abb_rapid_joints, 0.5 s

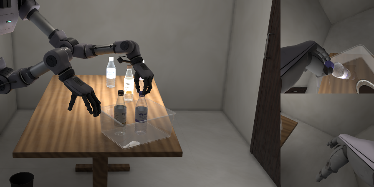R joints 23 -9 99 -9 -85 -1, 583 -217 298, 0 0 -100, 100 0 0, 96, tips 15 -12 123, 26 105 124, 5 106 125, -16 106 122, -40 102 103. L joints 44 0 58 18 -70 -30, 697 219 252, -1 0 -100, -87 48 1, 24, tips 15 -25 124, 22 -63 126, 5 -65 125, -12 -43 56, -28 -40 51. Torso joints 664. Base. Camera 1135 -1435 826, -25 91 -32, 96 27 4
T_ROB_R: MoveAbsJ [23.2,-9.4,98.7,-9.2,-84.8,-1.4], vmax, fine, tool0;
T_ROB_R: g_MoveTo 96.0;
T_ROB_R: Set_thumb [15.0,-12.1,123.1];
T_ROB_R: Set_index [25.9,105.4,124.4];
T_ROB_R: Set_middle [5.0,106.3,125.3];
T_ROB_R: Set_ring [-16.1,106.2,121.7];
T_ROB_R: Set_little [-39.7,102.0,103.2];
T_ROB_L: MoveAbsJ [44.4,0.2,57.6,18.5,-70.1,-30.3], vmax, fine, tool0;
T_ROB_L: g_MoveTo 23.7;
T_ROB_L: Set_thumb [14.8,-25.2,124.5];
T_ROB_L: Set_index [21.9,-62.9,125.6];
T_ROB_L: Set_middle [5.0,-65.0,125.2];
T_ROB_L: Set_ring [-11.8,-42.8,55.7];
T_ROB_L: Set_little [-27.7,-40.0,50.8];
Set_torso [664.5];
Set_base [0.0,0.0,0.0];

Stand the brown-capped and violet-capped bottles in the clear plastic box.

T_ROB_L: MoveAbsJ [44.2,0.1,54.3,18.8,-66.5,-31.5], vmax, fine, tool0;
T_ROB_L: g_MoveTo 8.7;
T_ROB_L: Set_thumb [15.2,-36.4,122.3];
T_ROB_L: Set_index [21.9,-56.9,124.0];
T_ROB_L: Set_middle [5.0,-59.3,123.3];
T_ROB_L: Set_ring [-11.7,-43.2,55.3];
T_ROB_L: Set_little [-27.6,-40.4,50.9];
Set_base [0.0,0.3,0.0];
